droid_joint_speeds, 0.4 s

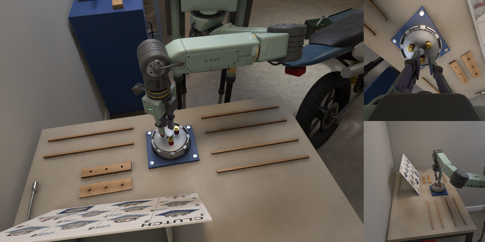R joints -42 111 77 110 66 95 45, 638 -131 120, 0 0 -100, 90 -44 0, 19. Torso joints 618. Base. Camera 1059 -29 661, -63 -7 -77, -7 100 -4

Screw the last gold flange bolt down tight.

[-0.04, 0.00, 0.03, -0.06, 0.01, -0.01, -1.76, 0.84, 0.001, 0.000, 0.000, 0.000]
